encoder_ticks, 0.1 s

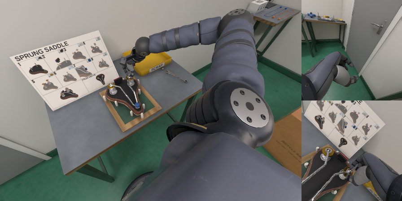R joints 106 76 -125 107 62 -41 47, 533 -391 927, -1 3 -100, 100 -2 -1, 11, tips 15 28 124, 15 65 126, 6 44 75, -10 40 66, -21 39 59. L joints 9 51 -26 126 -2 -76 128, 535 303 931, 68 -31 -67, -41 -91 0, 19, tips 15 -23 125, 15 -70 125, 7 -44 74, -10 -41 66, -21 -39 60. Torso joints 710. Base. Head -50 53. Camera 98 -56 1412, 38 -46 -80, -77 -64 0
3255,2908,629,3262,2758,1584,2586,11,15,28,124,15,65,126,6,44,75,-10,40,66,-21,39,59,2149,2624,1747,3482,2025,1182,3503,19,15,-23,125,15,-70,125,7,-44,74,-10,-41,66,-21,-39,60,710,0,0,2048,1479,2657

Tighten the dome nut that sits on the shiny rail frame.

3254,2918,630,3204,2975,1652,2328,11,15,28,124,15,65,126,6,45,74,-10,40,66,-21,39,58,2149,2624,1747,3481,2026,1183,3503,19,15,-24,125,14,-70,125,7,-44,74,-10,-41,66,-21,-39,60,710,0,0,2048,1481,2657
